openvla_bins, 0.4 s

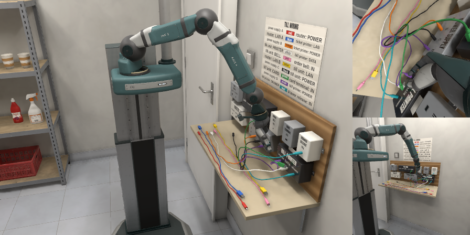R 391 134 1227, 29 89 -35, 22 29 93, 6, tips 15 31 125, 16 62 125, 6 44 75. Base. Camera 1664, -3 -91 -41

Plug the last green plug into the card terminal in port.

133 135 123 130 127 130 17 128 128 128 128 128 128 128 128 128 128 128 128
